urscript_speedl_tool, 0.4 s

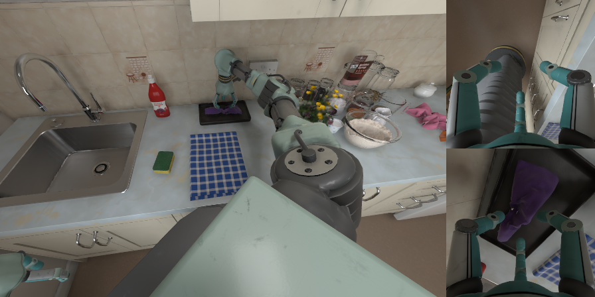R 7 510 735, -2 98 20, 12 20 -97, 62, tips 0 -39 147, 34 20 147, -34 19 147. L -424 495 3, 0 100 0, -70 0 72, 73, tips 0 45 146, 39 -22 146, -39 -22 147. Base. Head -50 50. Camera 1495, 0 77 64, 100 0 0

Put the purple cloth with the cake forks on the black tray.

speedl(in_tool([0.024, 0.054, -0.028, 0.02, -0.01, 0.09]), a=5) # right
rq_move(144) # right
set_thumb([0.000, 0.000, 0.000]) # right
set_index([0.000, 0.000, 0.000]) # right
set_middle([0.000, 0.000, 0.000]) # right
speedl(in_tool([0.000, 0.000, 0.000, 0.00, 0.00, 0.00]), a=5) # left
rq_move(122) # left
set_thumb([0.000, 0.000, 0.000]) # left
set_index([0.000, 0.000, 0.000]) # left
set_middle([0.000, 0.000, 0.000]) # left
set_base([0.000, 0.000, 0.000])
set_head([0.00, 0.00])
